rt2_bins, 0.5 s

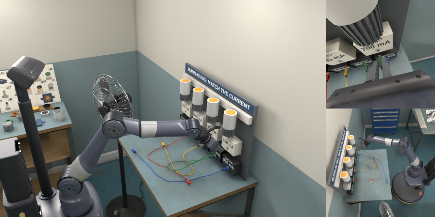R 736 -205 1045, 70 0 -72, 0 -100 0, 12. Base. Camera -15 -1159 1901, 38 80 -47, 90 -43 -1

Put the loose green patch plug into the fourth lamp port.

0 129 128 128 128 128 128 255 128 128 128
